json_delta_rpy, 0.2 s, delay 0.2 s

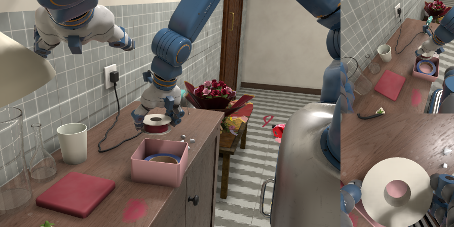R 499 -32 944, 28 -22 -94, -61 -79 0, 75, tips 0 -51 116, 15 47 117, -15 48 117. L 503 257 1187, 43 -76 -49, -88 -48 -2, 115, tips 0 72 116, 15 -71 117, -15 -71 117. Camera 174 712 1263, 33 -88 -35, -93 -36 0

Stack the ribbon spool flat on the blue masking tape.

{"right": {"position": {"x": -2.9, "y": 5.8, "z": -10.0}, "rotation": {"roll": 0.0, "pitch": 0.0, "yaw": 0.1}, "grip": 0.53}}
